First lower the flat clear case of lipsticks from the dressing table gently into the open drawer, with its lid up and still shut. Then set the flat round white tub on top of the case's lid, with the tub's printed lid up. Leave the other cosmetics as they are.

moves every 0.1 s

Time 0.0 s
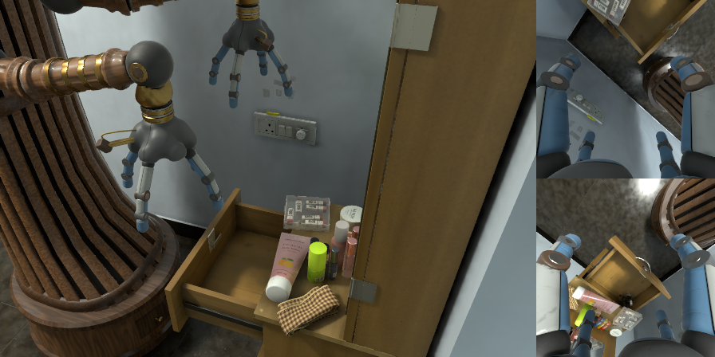C536 R449643434500600500534500594195t500390679i609500679m500609679r391500679e351587468 L489623526500600500466500406195t500610679i610500679m500390679r390500679e386556507

R499499501 L499499501t500499500i497500500m500503500r503500500
Lt500496501i492500502m500507502r508500502
Lt500482506i491500503m500514505r509500503
Lt500482506i490500503m500514504r510500503
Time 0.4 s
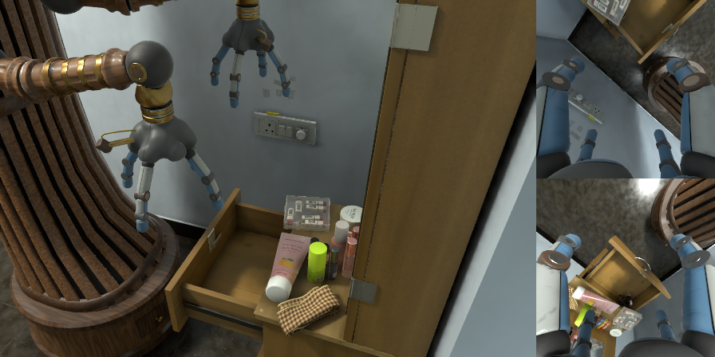C536 R449643434500600500534500594195t500390679i609500679m500609679r391500679e351587468 L489622526500600500466500406179t500599683i602500681m500400682r398500681e386556507

Lt500485504m500514504
Lm500514503
Lt500496500i496500500m500514502r504500500
Lt500495500m500515502
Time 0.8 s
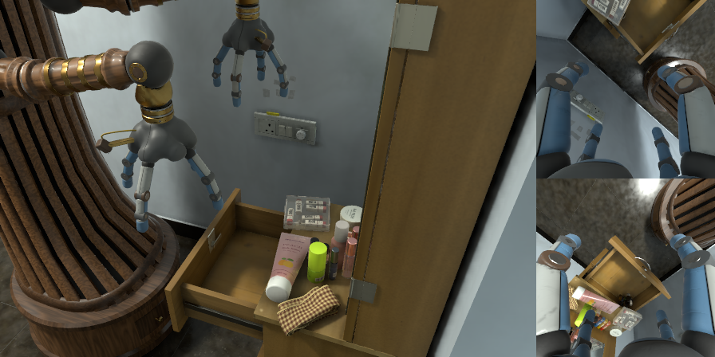C536 R449643434500600500534500594195t500390679i609500679m500609679r391500679e351587468 L489622526500600500466500406151t500588685i595500682m500417685r405500682e386556507

R500499501 Lt500495500i497500500m500515501r503500500
Lt500494500i496500500m500515501r504500500
L500500502t500494500m500515500
Lt500495499i496500499m500514499r504500499
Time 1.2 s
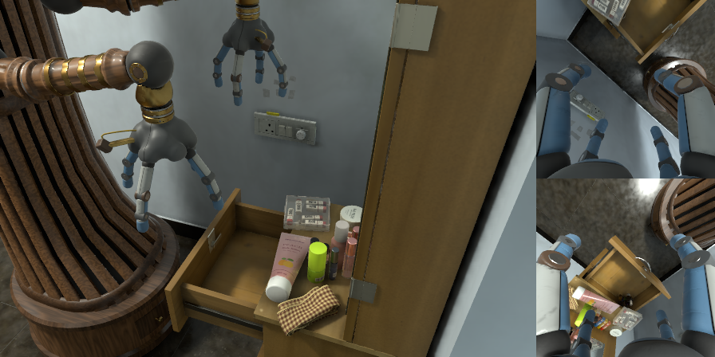C536 R449643434500600500534500594195t500390679i609500679m500609679r391500679e352587468 L489623526500600500466500406125t500580685i591500682m500435686r409500682e387556507

Lt500495499i496500500m500514499r504500500
Lt500494498i496500499m500514498r504500499
Lt500492499i496500500m500514498r504500500
Lt500492498i496500499m500514497r504500499
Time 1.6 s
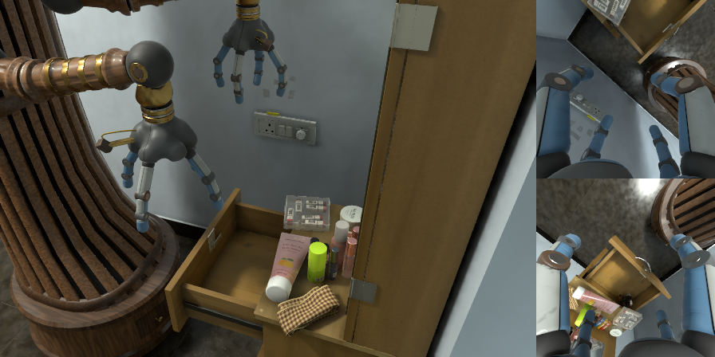C536 R449643434500600500534500594195t500390679i609500679m500609679r391500679e352587468 L489623526500600500466500406100t500572683i586500681m500452684r414500681e387556507

L498499502t500491497i496500499m500514496r504500499
Lt500492497i496500499m500514496r504500499
Lt500493497i495500499m500513495r505500499
Li495500499m500513495r505500499
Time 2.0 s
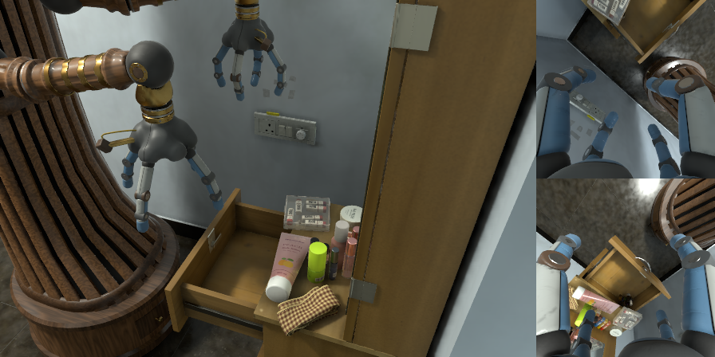C536 R449643434500600500534500594195t500390679i609500679m500609679r391500679e352587468 L489622527500600500466500406073t500561679i580500680m500468679r420500680e386556507

Li495500499m500513495r505500499
R499499501 L500499500500501500500t500499500i495500499m500512494r505500499
R496499497 L503499496500503500500i497500499m500512494r503500499
R492499492 L507499490500507500500m500512493
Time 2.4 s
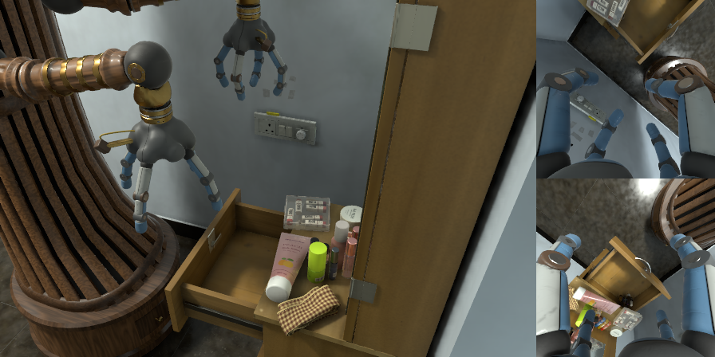C536 R448643433500600500534500594195t500390679i609500679m500609679r391500679e351587468 L490622525500600500463500407056t500560679i575500679m500483672r425500679e387556507

R488499487 L511499483500512500500m500511493
R485500483 L514499479499515500500m500511492
R482500479 L517499476499517500500m500511492
R479499475 L519498473500518499500m500510492
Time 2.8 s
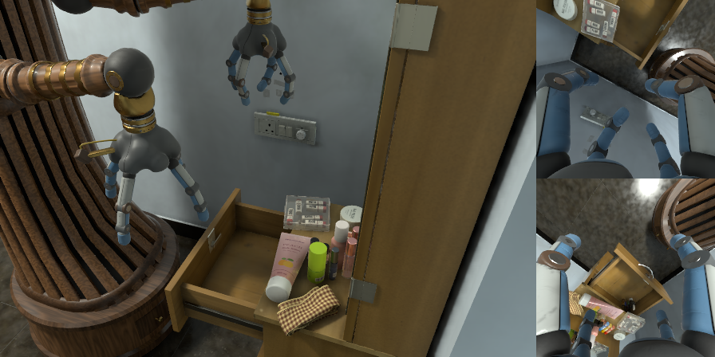C536 R442643424500600500534500594195t500390679i609500679m500609679r391500679e348587468 L497622515499600501442500419043t500560679i575500679m500497663r425500679e392556508

R478499473 L519498471500518499500m500510491
R477499472 L519498471499518499500m500510491
R476499473 L519498473499519499500m500509491
R476499473 L518498475499519499500m500509490
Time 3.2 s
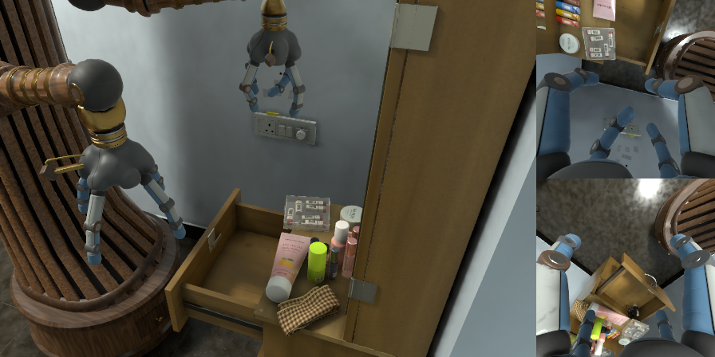C536 R431643411500600501534499594195t500390679i609500679m500609679r391500679e345587468 L506621502500600501421500439031t500560679i575500679m500508652r425500679e401554508

R477499472 L516498476498518500500m500508490
R478499472 L514497477498518500500m500508490
R477499472 L514497478499518499500m500507490
R477499473 L515498479499518499500m500507489e518490497
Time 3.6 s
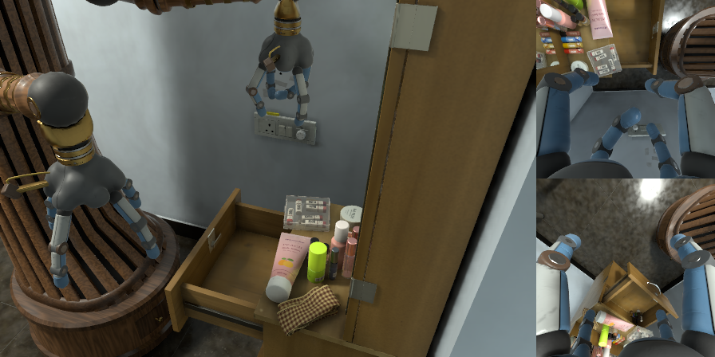C536 R421643398500600501534499594195t500390679i609500679m500609679r391500679e344587467 L513621491499600501407500463022t500560679i575500679m500518639r425500679e409552507

R477499473 L516498479499519499500m500506489
R479499474 L515498477499519499500m500506489
R480499476 L515498477499518499500m500505489
R482499479 L515498478499517499500m500505489
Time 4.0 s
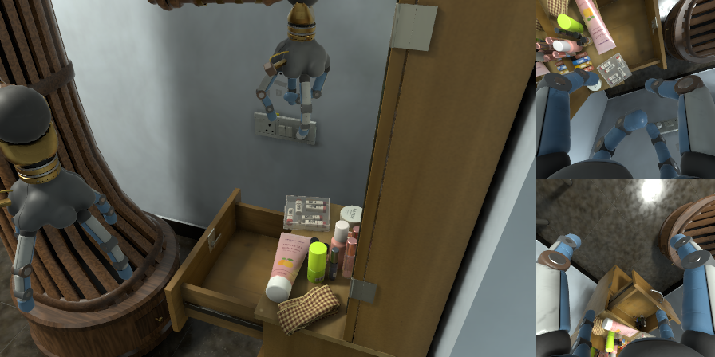C536 R412643387500600501534499594195t500390679i609500679m500609679r391500679e345587465 L520620480500600501400500491015t500560679i575500679m500525626r425500679e417547506

R485499483 L513498481499515500500m500503491
R488499487 L511498485499513500500m500501493
R491498491 L509498488499510499500m500500495
R493498494 L505498492499506499500m500500495
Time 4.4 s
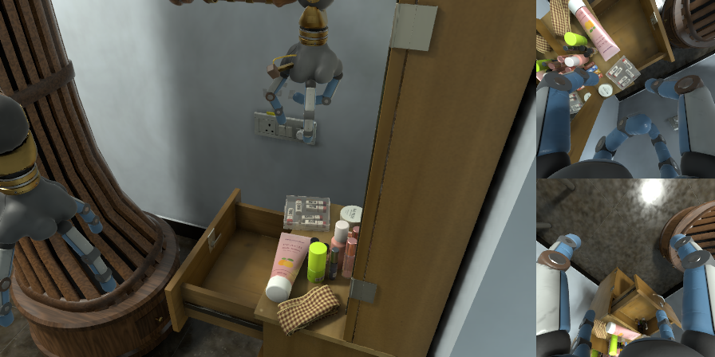C536 R408643381500600500534500594195t500390679i609500679m500609679r391500679e346587464 L525620473500600500400500509013t500560679i575500679m500526617r425500679e425542506

R496499497 L502498497499503499500m500499496
R499499500
hold
L499500502
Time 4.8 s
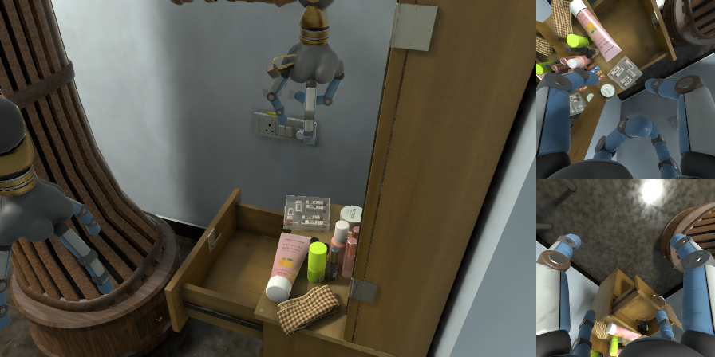C536 R407643380500600500534500594195t500390679i609500679m500609679r391500679e346587464 L525620472500600500401500511014t500560679i575500679m500526614r425500679e426542506

hold
hold
R499498502
hold
hold
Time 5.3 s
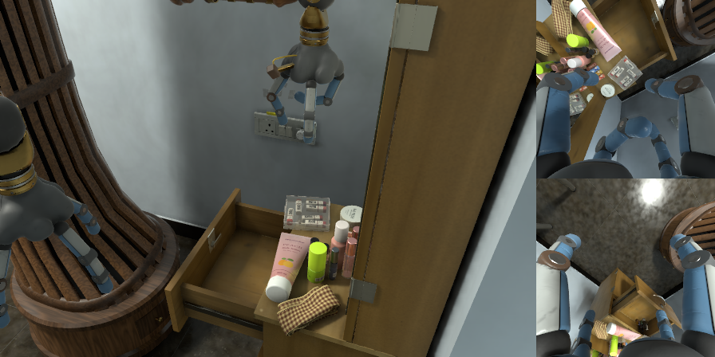C536 R407643380500600500534500594195t500390679i609500679m500609679r391500679e346587464 L525620472500600500401501511014t500560679i575500679m500525614r425500679e426542506

Lt500498500
Lt500493503
Lt500491503
Lt500490502
Lt500485499
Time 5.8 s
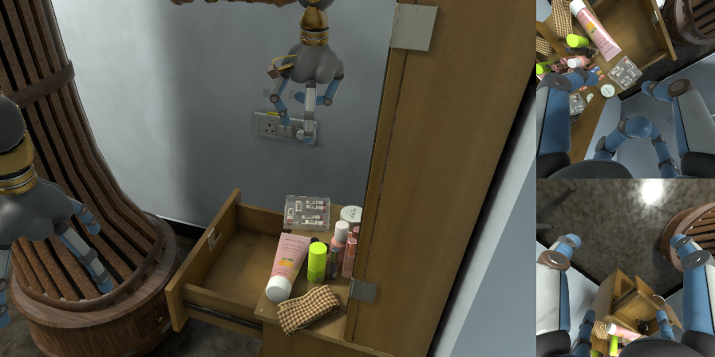C536 R407643380500600500534500594195t500390679i609500679m500609679r391500679e346587464 L525620472500600500401500511005t500551682i575500679m500525614r425500679e426542506

Lt500483498
Lt500483497
Lt500484496
Lt500484495
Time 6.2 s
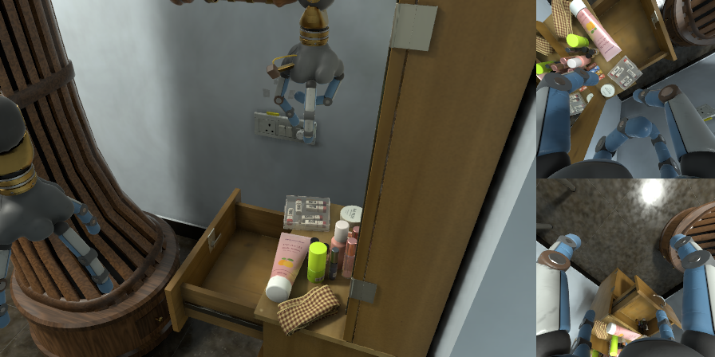C536 R407643380500600500534500594195t500390679i609500679m500609679r391500679e346587464 L525620473500600500401500511000t500530679i575500679m500525614r425500679e426542506

Lt500484495
Lt500485495
Lt500485494
Lt500485493
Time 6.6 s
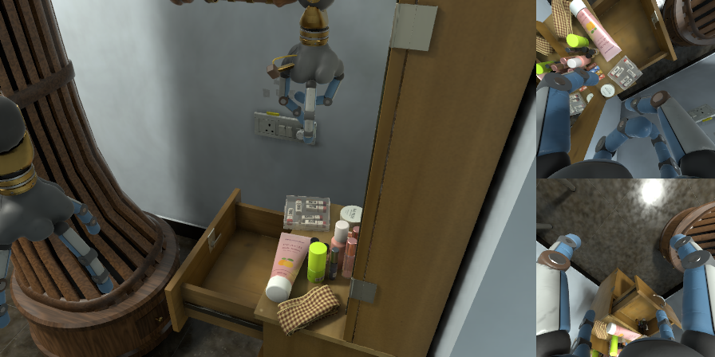C536 R407643380500600500534500594195t500390679i609500679m500609679r391500679e346587464 L525620472500600500401500511000t500510672i575500679m500525614r425500679e426542506

Lt500485492
R499501502 L499501501t500486491
R499506502e502507499 L499506501t500486490e505503498
R500512501e502514498 L499512502t500486487e504509498
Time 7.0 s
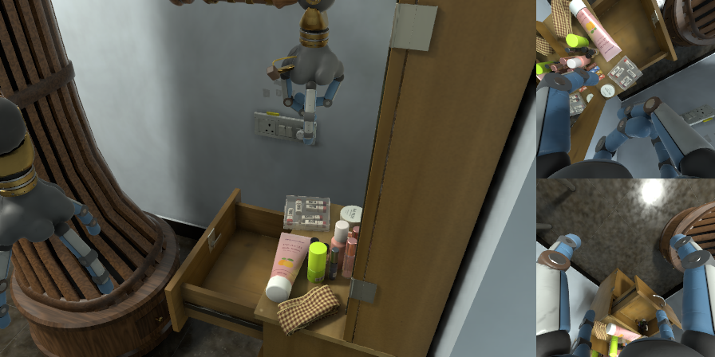C536 R407644381500600500534500594195t500390679i609500679m500609679r391500679e346588464 L525621472500600500401500511000t500491661i575500679m500525614r425500679e426543506

R500516501e503518498 L499516502t500486486e504515499
R500519501e502519498 L500519501500500500500t500487486e505517501
R499523501e501520499 L499523501m500501500e506519502
R500523502e502520499 L499523501e504519502
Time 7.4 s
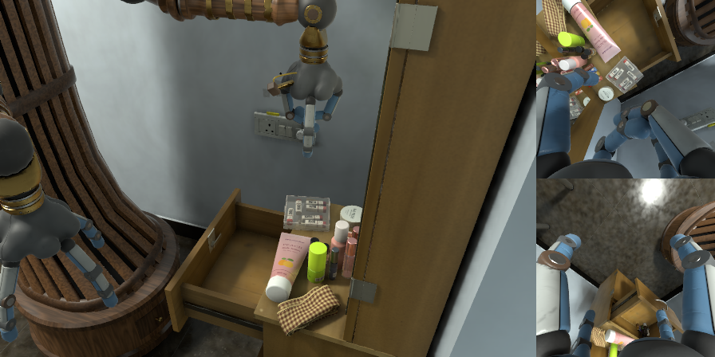C536 R407654380500600500534500594195t500390679i609500679m500609679r391500679e345596464 L525631473500600500401500511000t500485655i575500679m500524613r425500679e426551506

R499520501e502520499 L499520501e504518501
R499518501e502520499 L499518501e503518500
R499518501e502520499 L499518501e503518500
R499520501e502520499 L499520501e504519501
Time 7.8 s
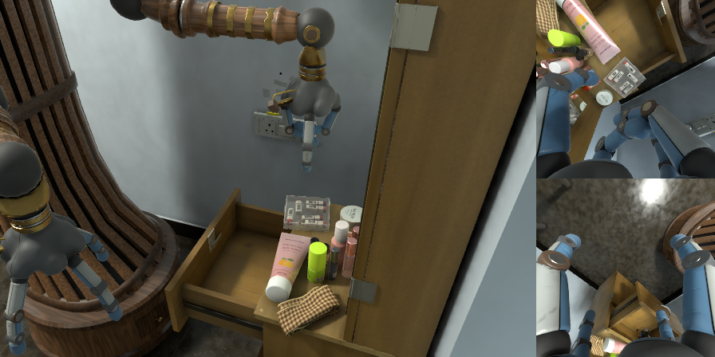C536 R407663381500600500534500594195t500390679i609500679m500609679r391500679e345605464 L525640472500600500401500511000t500485655i575500679m500524613r425500679e426560506

R500519501e502520498 L499519502e504519501
R500519501e502520498 L499519502e503518500
R500518501e502520498 L499518501e503518500
R499519501e502520499 L499519501e504518501
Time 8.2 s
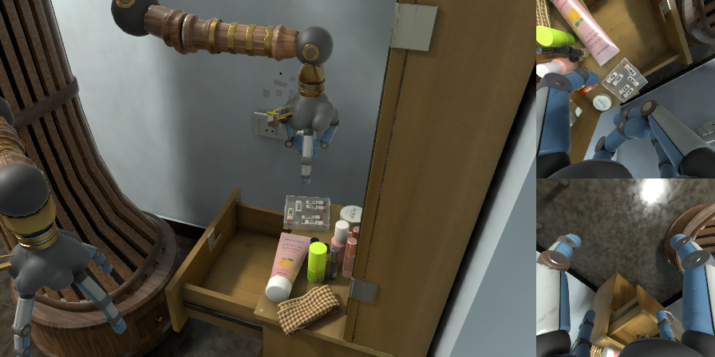C536 R407672381500600500534500594195t500390679i609500679m500609679r391500679e345614464 L525649472500600500401500511000t500485655i575500679m500524613r425500679e426569506

R499518501e502520499 L499518501e504518501
R499519501e502520499 L499519502e504518501
R500518501e502520499 L499518502e503518500
R500518501e502520498 L499518501e503518500
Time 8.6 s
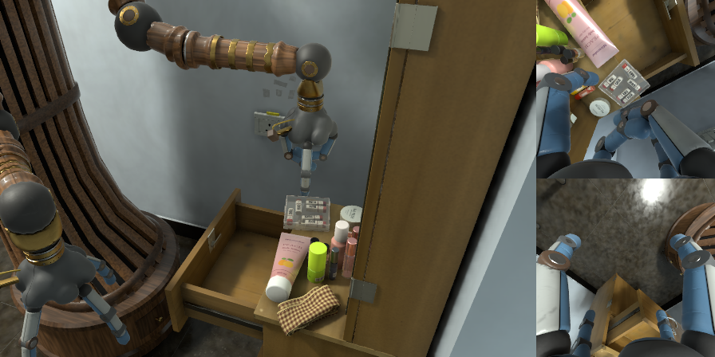C536 R407681381500600500534500594195t500390679i609500679m500609679r391500679e345623464 L525658473500600500401500511000t500485655i575500679m500524613r425500679e426578506

R500519501e502520499 L499520501e504518501
R500519501e502520499 L499520501e504518501
R499518501e502520499 L500519501e504518500
R499519501e502520499 L500518501e504518500
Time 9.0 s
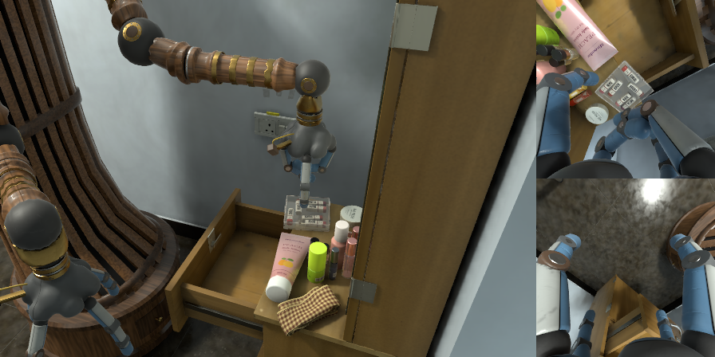C536 R407690381500600500534500594195t500390679i609500679m500609679r391500679e346632464 L525667472500600500401500511000t500485655i575500679m500524613r425500679e426587506

R499518501e502520499 L499518501e503518500
R500517501e502520499 L499518501e503518500
R500515501e502520498 L499516501e503518500
R499512501e503518498 L499511502e502516499
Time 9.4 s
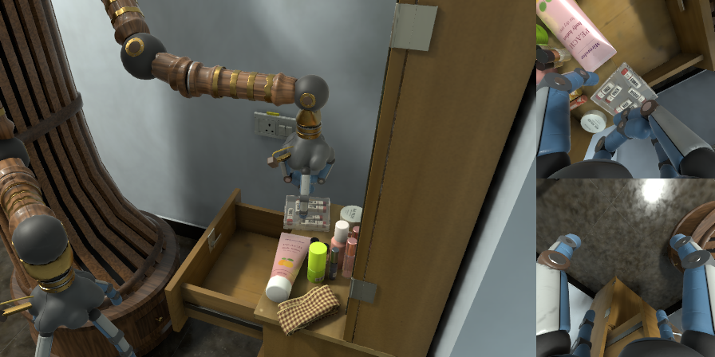C536 R407698381500600500534500594195t500390679i609500679m500609679r391500679e346641464 L525675473500600500401500511000t500485655i575500679m500524613r425500679e426596506

R500507501e502511498 L499506501e503509499
hold
hold
hold
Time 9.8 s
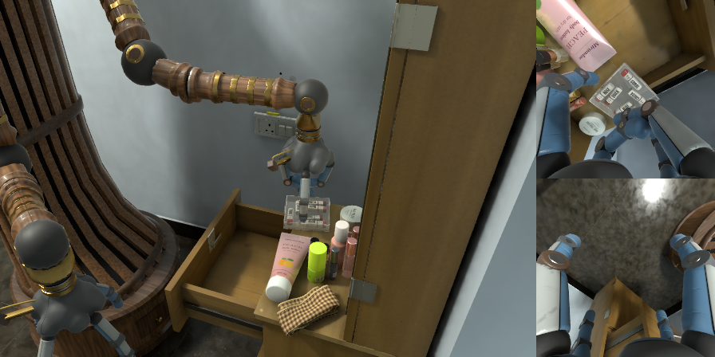C536 R407700381500600500534500594195t500390679i609500679m500609679r391500679e346644464 L525677472500600500401500511000t500485655i575500679m500524613r425500679e426598506

hold
L502504502
L504509503
L505515503
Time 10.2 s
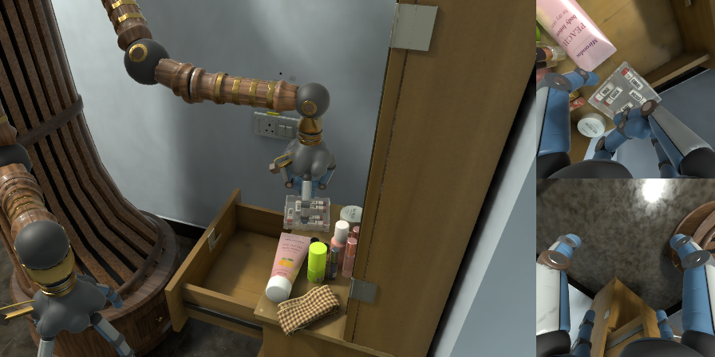C536 R407700381500600500534500594195t500390679i609500679m500609679r391500679e346644464 L526680473500600500401500511000t500485655i575500679m500524613r425500679e427598506

L505518503
L503517503500499500500
L501515502
L500511502
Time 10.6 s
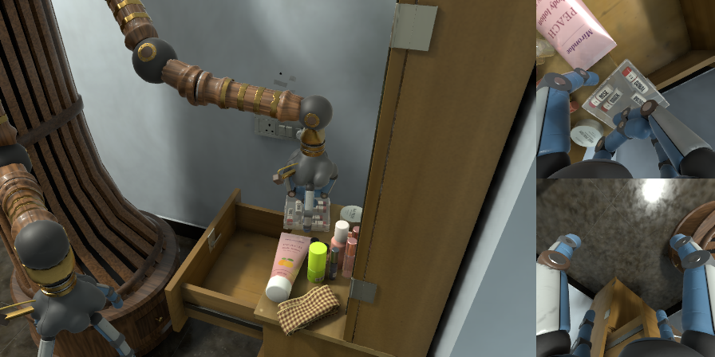C536 R407700381500600500534500594195t500390679i609500679m500609679r391500679e346644464 L528687474500600501400500510000t500485655i575500679m500524613r425500679e431598509

L499507501
hold
L499500502
hold
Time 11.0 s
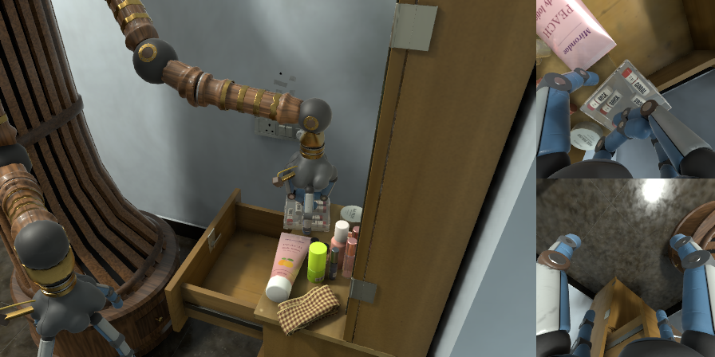C536 R407700381500600500534500594195t500390679i609500679m500609679r391500679e346644464 L528689474500600500400500510000t500485655i575500679m500524613r425500679e432599510

hold
Li488500500r512500500
hold
Li489500500r511500500
Li490500500r509500500
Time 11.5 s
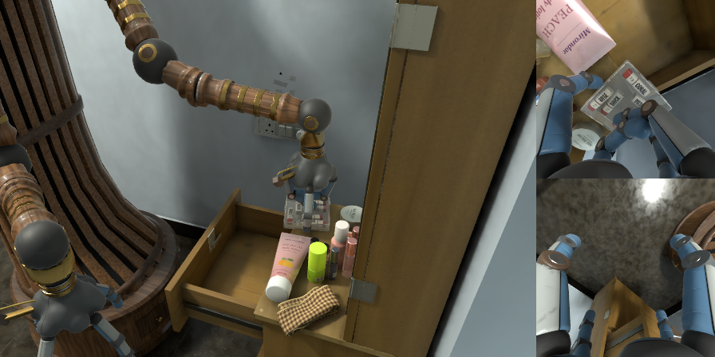C536 R407700381500600500534500594195t500390679i609500679m500609679r391500679e346644464 L528689474500600500400500510000t500485655i566500679m500524613r435500679e431599510

Li489500500r510500500
Li488500499r511500499
Li487500498r512500499
Li487500498r513500498
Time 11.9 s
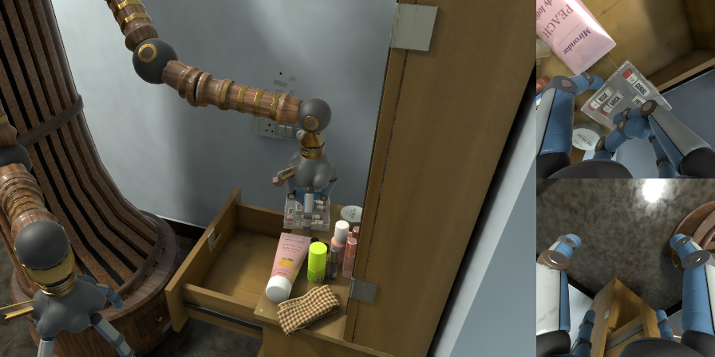C536 R407700381500600500534500594195t500390679i609500679m500609679r391500679e346644464 L528689474500600500400500510000t500485655i564500680m500524613r436500679e431599510

hold
Li487500498
hold
hold
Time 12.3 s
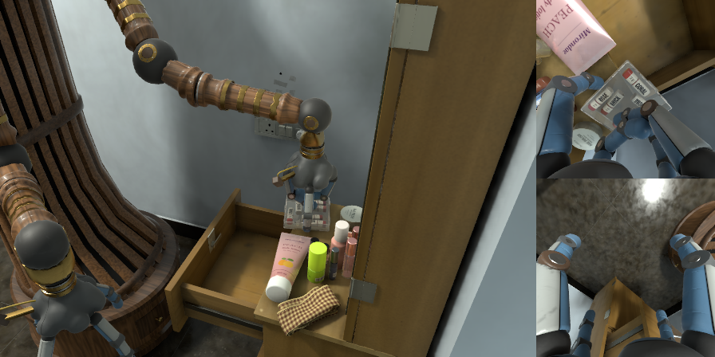C536 R407700381500600500534500594195t500390679i609500679m500609679r391500679e346644464 L528689474500600500400500510000t500485655i564500679m500524613r436500679e431599510

L499495501
L499490501
L500483501
L500480501
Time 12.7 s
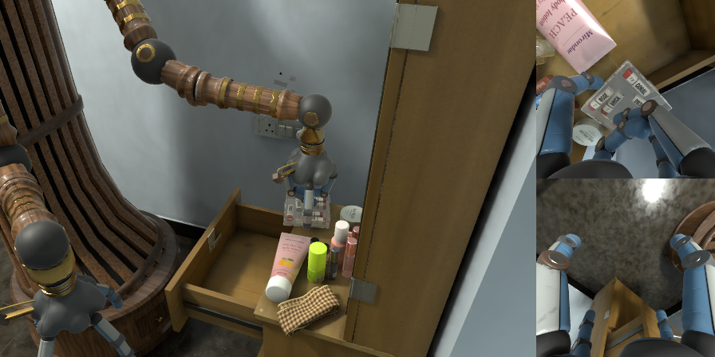C536 R407700381500600500534500594195t500390679i609500679m500609679r391500679e346644464 L528685474500600500400500510000t500485655i564500679m500524613r436500679e430599509

L499482501
L500487501
L500493501
hold
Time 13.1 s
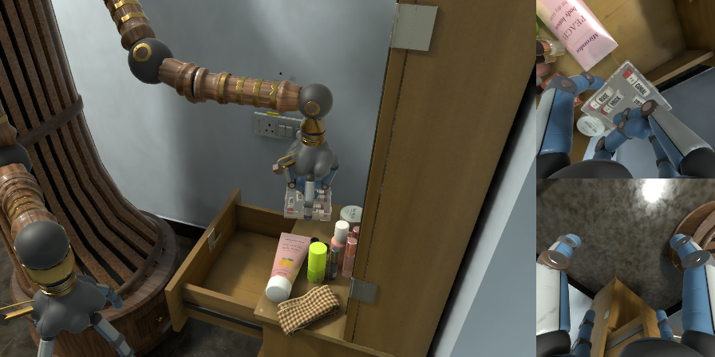C536 R407700381500600500534500594195t500390679i609500679m500609679r391500679e346644464 L528679474500600500400500510000t500485655i564500679m500524613r436500679e429598508

L499498501
hold
L498498501
L494499501500502500500
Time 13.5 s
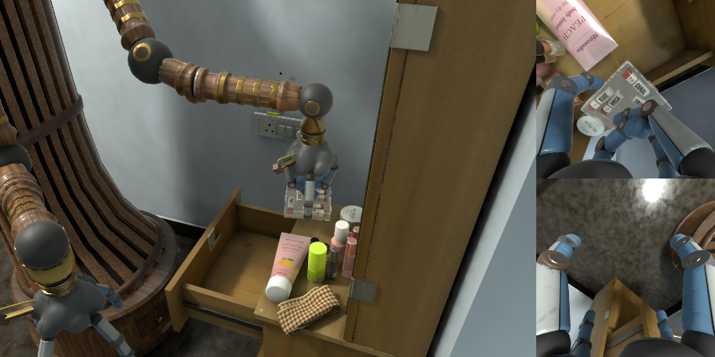C536 R407700381500600500534500594195t500390679i609500679m500609679r391500679e346644464 L528679474500600500400500510000t500485655i564500679m500524613r436500679e429598507

L487499500500503500500e490503496
L477499499500504500500
L469499499500506500500
L461499498500508500500
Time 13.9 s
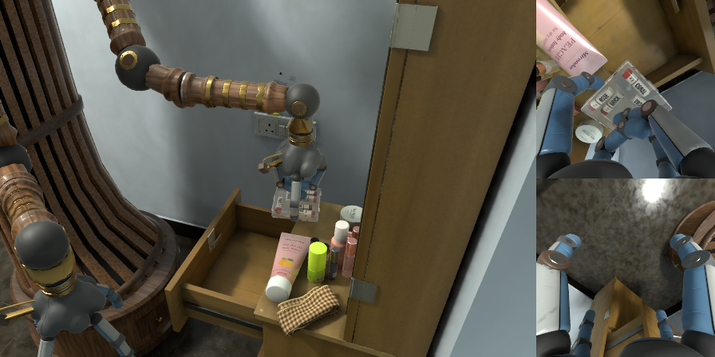C536 R407700380500600500534500594195t500390679i609500679m500609679r391500679e346644464 L519679473500600500401500517000t500485655i564500679m500524613r436500679e419603506

L456500497500510501500
L455504494500511501500
L456509490500510501500e467514505
L462516484500507501500e475509502
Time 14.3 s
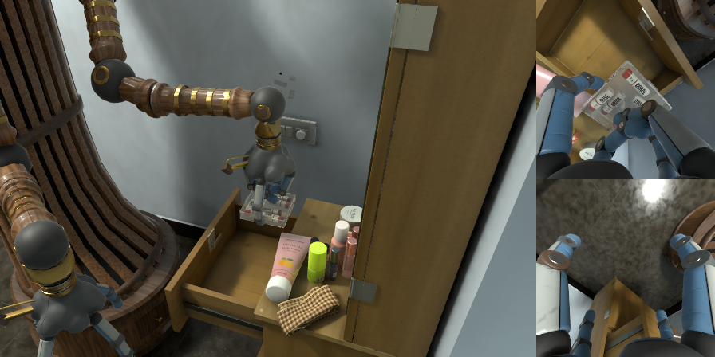C536 R407700381500600500534500594195t500390679i609500679m500609679r391500679e346644464 L499681470500600500405501532000t500485655i564500679m500524613r436500679e402612509

L470524479e485504501
L479531477e496500499
L486535476e505497498
L491538480e511497499
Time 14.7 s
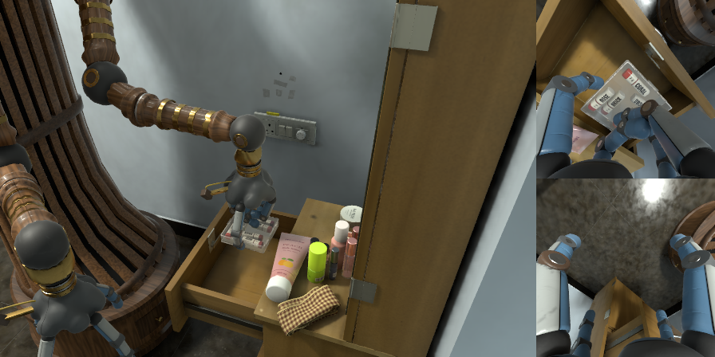C536 R407700380500600500534500594195t500390679i609500679m500609679r391500679e346644464 L489695459500600500406499534000t500485655i564500679m500524613r436500679e398613509

L494540485e514497501
L497540491e516499503
L498536496e516500504
L499530499e515499504
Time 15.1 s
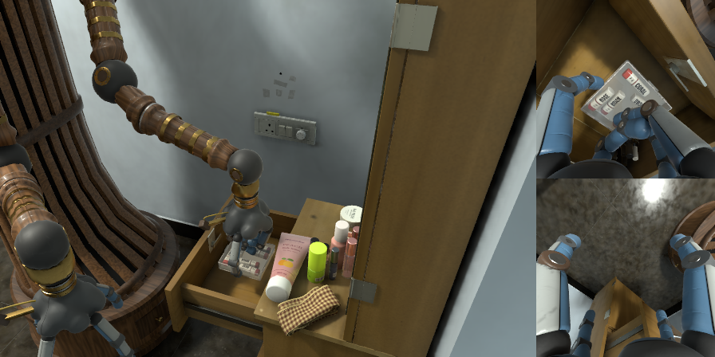C536 R407700381500600500534500594195t500390679i609500679m500609679r391500679e346644464 L488713454499600501406499534000t500485655i564500679m500524613r436500679e405612510

L500524500
L500518501
L500512501
L500507501
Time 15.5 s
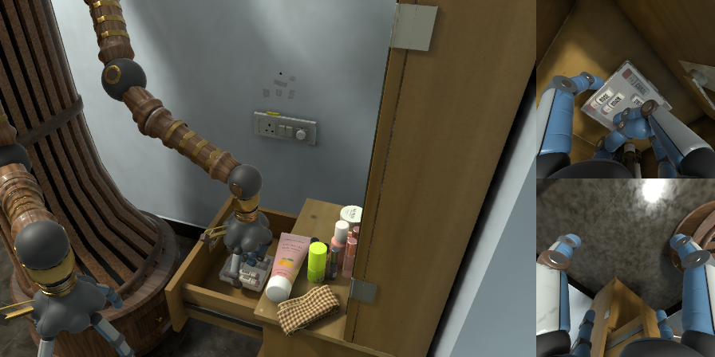C536 R407700381500600500534500594195t500390679i609500679m500609679r391500679e346644464 L488722454499600500406499534000t500485655i564500679m500524613r436500679e410612511

L500504501
hold
L500499501
hold
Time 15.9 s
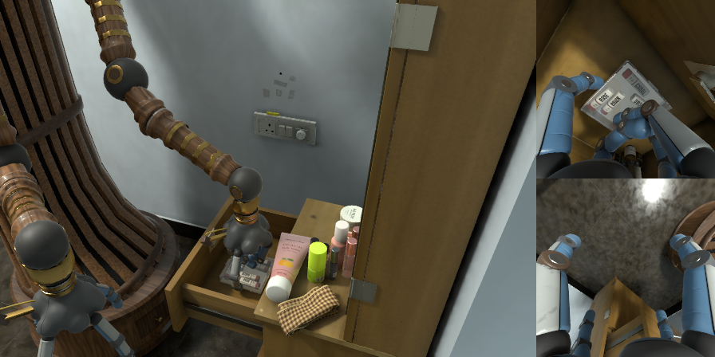C536 R407700381500600500534500594195t500390679i609500679m500609679r391500679e346643464 L488723454500600500406500534000t500485655i564500679m500524613r436500679e411612511

hold
Li512500500r488500500
Li514500501r486500501
Li514500500r486500500
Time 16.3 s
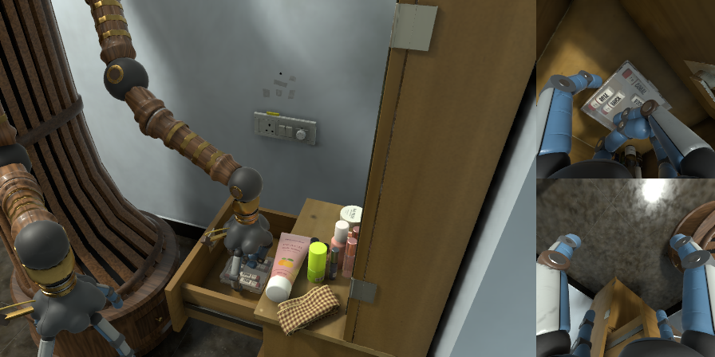C536 R407700381500600500534500594195t500390679i609500679m500609679r391500679e346643464 L488723454500600500406500534000t500485655i572500680m500524613r428500680e411612511

Li508500499
Li500500499r500500499
Li497500499r503500499
hold
hold
Li499500500r501500500
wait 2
